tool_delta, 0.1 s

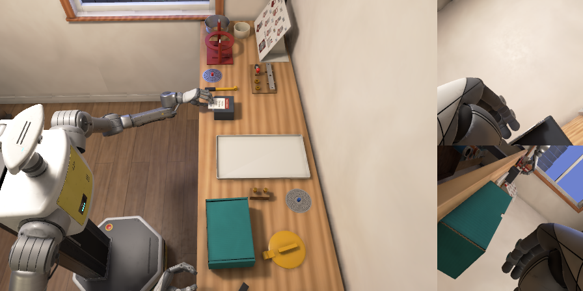R -92 1192 203, 100 -7 4, -4 -9 100, 29, tips 15 28 134, 24 73 135, 7 73 135, -12 75 132. L -49 1255 1116, 86 50 -1, -50 86 0, 17, tips 16 -33 134, 25 -67 135, 7 -65 136, -12 -66 131. Base. Camera 2194, 0 83 55, 100 0 0

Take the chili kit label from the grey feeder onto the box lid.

R500500500500500500499t500500500i500500500m500500500r500500500 L500500500500500500494t500497500i500504500m500505500r500505500 B500500500
